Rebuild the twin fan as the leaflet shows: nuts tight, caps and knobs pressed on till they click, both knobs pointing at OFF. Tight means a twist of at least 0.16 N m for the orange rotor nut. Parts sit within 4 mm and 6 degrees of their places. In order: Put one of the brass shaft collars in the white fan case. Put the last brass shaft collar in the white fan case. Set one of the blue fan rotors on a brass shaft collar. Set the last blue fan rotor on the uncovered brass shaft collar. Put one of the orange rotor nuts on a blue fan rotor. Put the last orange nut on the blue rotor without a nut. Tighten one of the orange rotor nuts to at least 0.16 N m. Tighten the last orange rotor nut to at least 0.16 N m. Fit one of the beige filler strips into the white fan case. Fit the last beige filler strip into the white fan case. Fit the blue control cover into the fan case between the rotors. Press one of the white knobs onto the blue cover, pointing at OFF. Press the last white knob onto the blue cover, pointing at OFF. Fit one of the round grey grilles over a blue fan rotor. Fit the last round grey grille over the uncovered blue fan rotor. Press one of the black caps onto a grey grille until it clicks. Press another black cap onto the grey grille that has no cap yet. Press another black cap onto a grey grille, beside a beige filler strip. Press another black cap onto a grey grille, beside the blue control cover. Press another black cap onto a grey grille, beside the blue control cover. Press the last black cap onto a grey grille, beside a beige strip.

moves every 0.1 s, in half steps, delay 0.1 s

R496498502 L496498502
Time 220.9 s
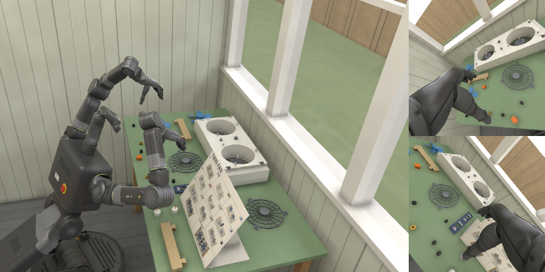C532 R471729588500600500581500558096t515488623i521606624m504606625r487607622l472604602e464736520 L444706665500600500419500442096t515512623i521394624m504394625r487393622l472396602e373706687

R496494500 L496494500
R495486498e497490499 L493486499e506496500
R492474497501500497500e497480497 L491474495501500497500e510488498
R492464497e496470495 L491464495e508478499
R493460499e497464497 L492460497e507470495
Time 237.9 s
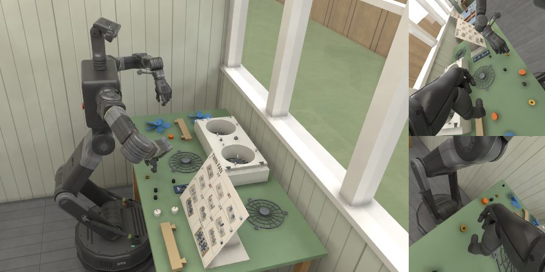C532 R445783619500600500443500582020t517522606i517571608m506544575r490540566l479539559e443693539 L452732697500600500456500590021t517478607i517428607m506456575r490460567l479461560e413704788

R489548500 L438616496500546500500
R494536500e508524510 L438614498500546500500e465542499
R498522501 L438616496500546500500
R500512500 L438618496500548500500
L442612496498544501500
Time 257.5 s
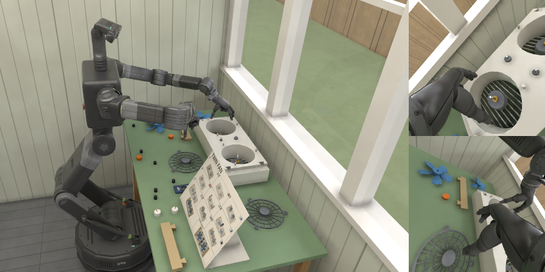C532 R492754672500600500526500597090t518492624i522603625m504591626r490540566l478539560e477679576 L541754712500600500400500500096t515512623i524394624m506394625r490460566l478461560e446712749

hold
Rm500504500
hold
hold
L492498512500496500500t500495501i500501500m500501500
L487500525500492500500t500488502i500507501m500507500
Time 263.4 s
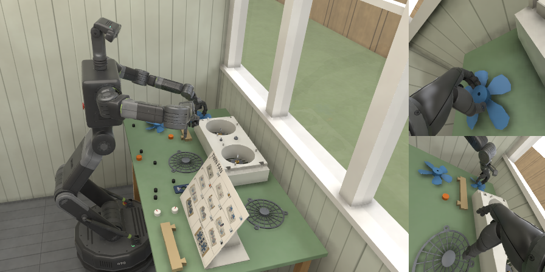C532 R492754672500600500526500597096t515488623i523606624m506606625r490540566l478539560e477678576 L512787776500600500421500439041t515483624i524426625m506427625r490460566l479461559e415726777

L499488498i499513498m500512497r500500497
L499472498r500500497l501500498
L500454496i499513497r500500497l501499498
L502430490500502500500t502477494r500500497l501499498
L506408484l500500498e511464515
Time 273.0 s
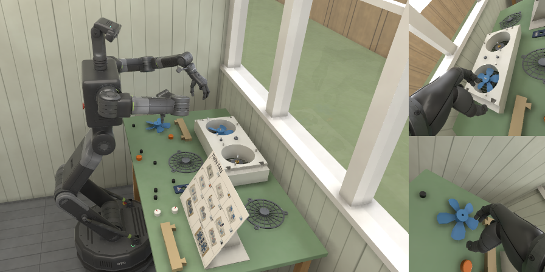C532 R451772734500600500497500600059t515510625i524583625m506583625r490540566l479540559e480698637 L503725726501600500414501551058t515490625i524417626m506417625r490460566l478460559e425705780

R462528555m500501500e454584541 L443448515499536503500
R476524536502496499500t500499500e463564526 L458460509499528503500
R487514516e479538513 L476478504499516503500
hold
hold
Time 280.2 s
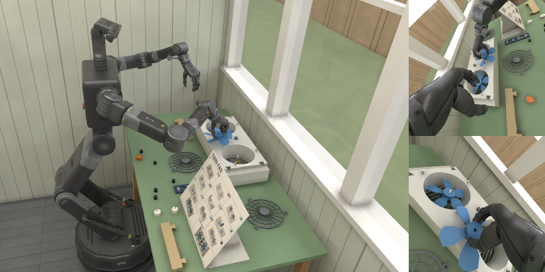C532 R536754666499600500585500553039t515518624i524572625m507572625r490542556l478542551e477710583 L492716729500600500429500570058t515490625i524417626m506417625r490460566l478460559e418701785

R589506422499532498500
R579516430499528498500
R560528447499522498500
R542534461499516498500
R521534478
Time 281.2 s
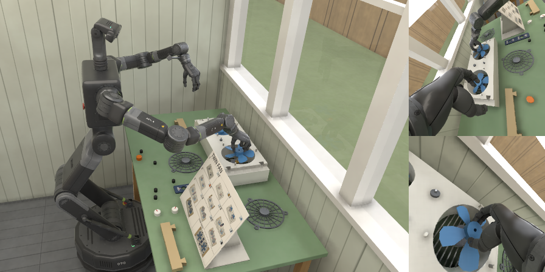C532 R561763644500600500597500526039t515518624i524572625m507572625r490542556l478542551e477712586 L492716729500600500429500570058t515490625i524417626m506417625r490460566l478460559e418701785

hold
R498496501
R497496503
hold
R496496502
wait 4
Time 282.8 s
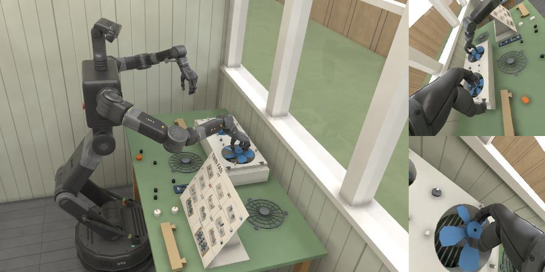C532 R560764644501600499596499527039t515518624i524572625m507572625r490542556l478542551e477712585 L487720723500600500436500576049t515486624i524422625m506422625r490460566l478460559e417704785

R497508499 L426566422500536500500t500496500i500503500m500502500
R497510499 L426566421500538500500t500501500i500501500r500500501e496534491
R497508499 L425566419500538500500
L426564422500536500500t500501500
L426566421498538501500
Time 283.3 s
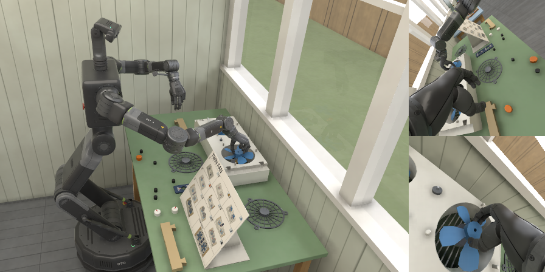C532 R560766644501600499596499527039t515518624i524572625m507572625r490542556l478542551e477713586 L470736705500600500461500592043t515483624i524424625m506424625r490460566l478460559e416713783

L426566421498538501500
L424568421500538500500
L424566421500536500500
R498496501 L426566421500536500500
L426566421498536501500
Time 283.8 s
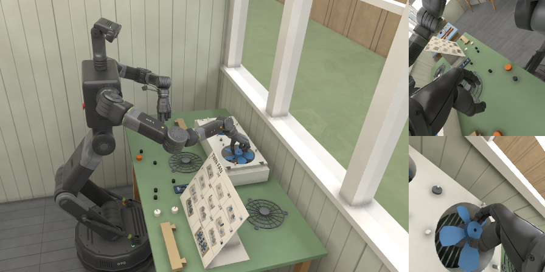C532 R560766644501600499596499527039t515518624i524572625m507572625r490542556l478542551e477713586 L452754685500600500493500600044t515483624i524424625m506424625r490460566l478460559e419724775

L426566421500538500500
L426568422499538498500
L431570429499534498500
L436574436498530501500
L451574449498524501500
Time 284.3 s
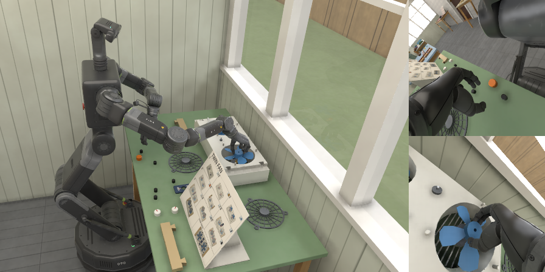C532 R560766644501600500596499527039t516518624i524572625m507572625r490542556l478542551e477713586 L434771665500600500524500597044t515483624i524424625m506424625r490460566l478460559e423737761

L462572462500518500500
L476562480499510498500
L487550490499506498500
L496532500
L498516501
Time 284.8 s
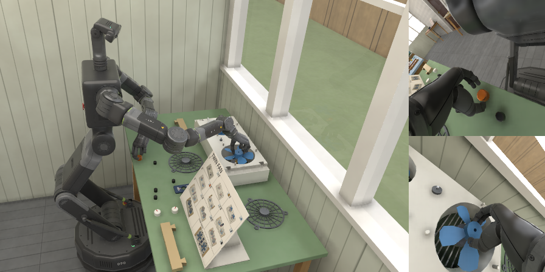C532 R560766644501600500596499527039t516518624i524572625m507572625r490542556l478542551e477713586 L426788657500600500538500593044t515483624i524424625m506424625r490460566l478460559e420745753

hold
L499502503
hold
hold
hold
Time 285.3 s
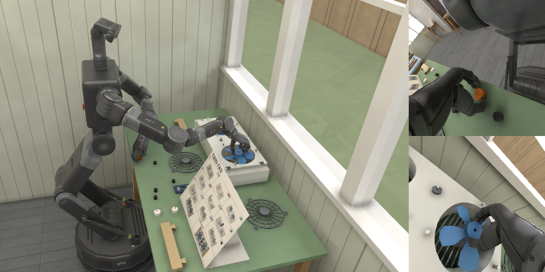C532 R560766644501600500596499527039t516518624i524572625m507572625r490542556l478542551e477713586 L426790657500600500538500593044t515483624i524424625m506424625r490460566l478460559e420745752

hold
hold
L497498503
hold
L497498503
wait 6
R498500501 Lt500495500i500504500m500505500
R498506501
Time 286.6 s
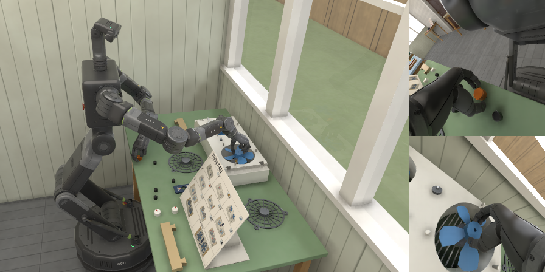C532 R560766644501600500596499527039t516518624i524572625m507572625r490542556l478542551e477713586 L426790657500600500538500593044t515483624i524424625m506424625r490460566l478460559e419745753

R498516501 L496498502i500504500m500505500
R496522502e499504503 Lt500496500i500504500m500505500
R496526502 Lt500496500i500504500m500505500
R498524501 Lt500496500i500504500m500505500
R498520501 Lt500496500i500504500m500505500
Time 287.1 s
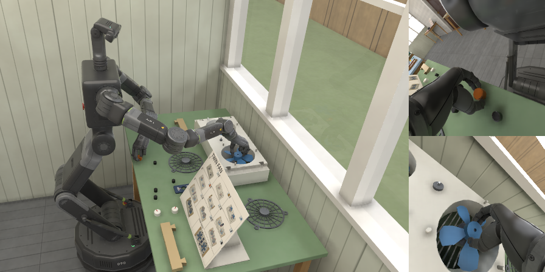C532 R560771644501600500596499527039t516518624i524572625m507572625r490542556l478542551e477714587 L426790657500600500538500593029t515476624i524431625m506433625r490460566l478460559e419745753

R498512501 Lt500501500i500504500m500499500
R498508501 Li500504500m500499500
R498506501 Li500505500
Lt500491498i499502499m500505498r500500499
Lt501484497i499503499m500508498r500500497l501500497
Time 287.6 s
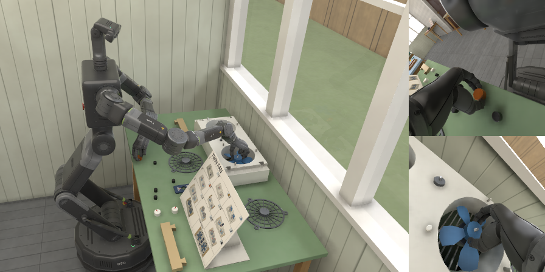C532 R560775644501600500596499527038t516518624i524572625m507571625r490542556l478542551e476716588 L426790657500600500538500593027t515477625i524436625m506433626r490460566l478460559e419745753

Lt501488498m500505499
Lt501488497i499505498m500506498r500500497
Lt501486497i499507498m499508497r500500497l501500498
Rt501512498i499494499m500494498 Lt501485496m499509497r500500497l500500498
Rt500501500i500499500m500499500 Lr500500497l500500498
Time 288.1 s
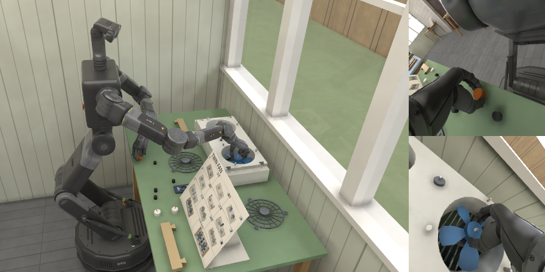C532 R560775644501600500596499527038t516518624i524572625m507571625r490542556l478542551e476716588 L426790657500600500538500593023t515474624i523436625m506434625r490460562l479460556e419745753

Rt500499500i500501500m500501500 Lr500500497l500500498
Rt500499500i500502500m500502500 Ll500499498
Rt500499500i500502500m500502500
Rt500498500i500503500m500503500 Lr500499498l500499498
Rt499492500i500508500m500509500r500500503l501498502
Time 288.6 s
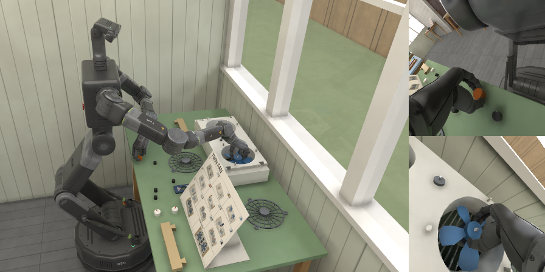C532 R560775644501600499596499527044t516516624i524575625m507574625r490542556l478542551e476716588 L426790657500600500538500593023t515473624i523436625m506435625r490460558l479459553e419745753

Rt499494500i500508500m500509500r500499504l500499503
Rt499497500r500497504l500498506 Lr499498499l500499499
Ri499502500r500499505l500499504
Rr500500504
Rr500501503l501500502
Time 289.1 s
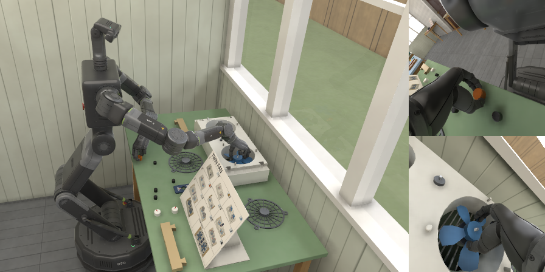C532 R560775644501600500596499527058t515510624i524583625m507583625r490540562l478540556e476716588 L426790657500600500538500593023t515473624i523436625m506435625r490458556l478458551e419745753

R497496503r500500502
Rr500500502l500500502
hold
Rl500500501
hold
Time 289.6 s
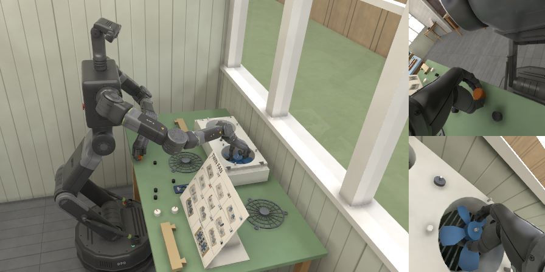C532 R560775645501600500596499527058t515510624i523583625m507583625r490541566l478539559e476716588 L426790657500600500538500593023t515473624i523436625m506435625r490458556l478458551e419745753

R498496501 L498498501
R498486501 L498492501
R496472502 L501484502500498500500
R494452500500498500500 L512470508498492501500
R486438502500496500500 L528460514500486500500t500486496m500509496r500499500
R468430502500490500500 L552452526500474500500
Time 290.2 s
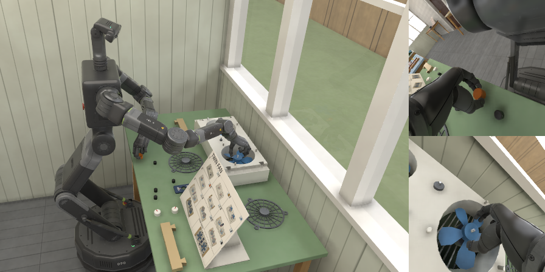C532 R560769644501600500596499527058t515510624i523583625m507583625r490541566l478539559e477715586 L428786658500600500535500594023t515473624i523436625m506435625r490458556l478458551e420744754

R446430505500484500500 L573448534500464500500
R420446505500474500500e480478437 L593450546500454500500
R397464508501466502500e471484430 L604454552500448500500
R381480506499462503500e466486430 L613458557500444500500
R376488509499460503500 L612458555500444500500t500484496
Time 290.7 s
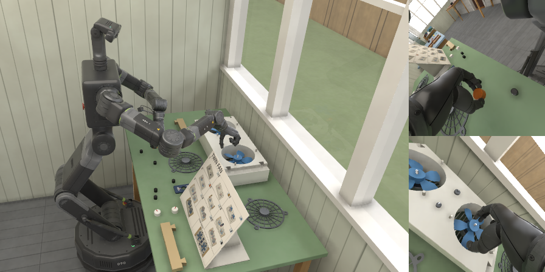C532 R542756645501600500589499546058t515510624i523583625m507584625r490541566l478539559e473709573 L449775668500600500499500600023t515474624i523436625m506435625r490457556l478458551e421738761

R382492508502462504500 L612458555500444500500t500485496m500508497
R395492507502466504500 L615458556501444497500t500484496
R415494505501472502500 L615460556501442497500
R437496505499480503500 L612460555499444498500t501484496
R465498504499488503500 L612458555500444500500t501482495i499507498m500510496
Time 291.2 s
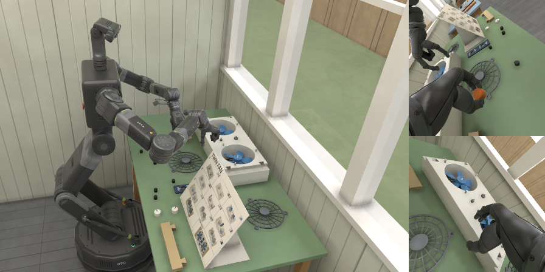C532 R517754647501600500573499569058t515510624i523583625m507584625r490541566l478539559e465708560 L478765681500600500452500588023t514474624i523436625m506435625r490457556l478458551e423732765

L615458556502444499500t502480494i499509497m500511495
R496498502 L615464556502442499500t502479493m499512495
L614470554501442497500
L615478556501442497500t502479494
L617484557501442497500e542472465
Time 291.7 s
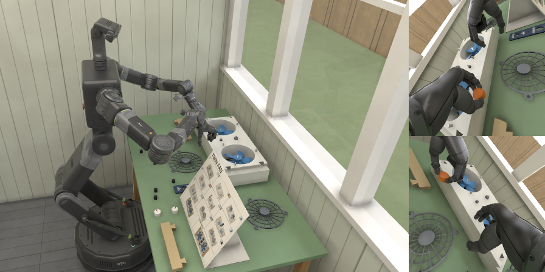C532 R515754647500600500570501571058t515510624i523583625m507584625r490541566l478539559e464707559 L507757695499600500416500555022t514473624i524437625m506435625r490457556l478458551e430727762

L615494556501442497500e545472457
L612498555501444497500e546472450
L601508549502450499500e542474445
L582514541502458499500
L555520529501470497500
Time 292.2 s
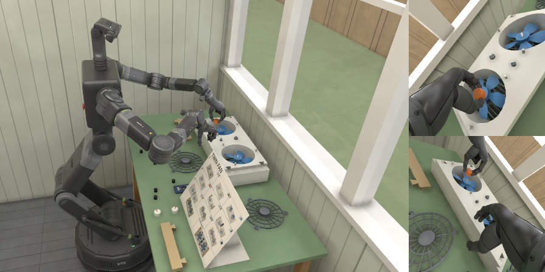C532 R515754647500600500570501571058t515510624i523583625m507584625r490541566l478539559e464707559 L535757708499600499401499511022t514473624i524437625m506435625r490457556l478458551e441720751

L533520517501482497500
L514512507501492497500
L503504503t501483495i499505498m500510496
Lt500486496i499502499m500509496
hold
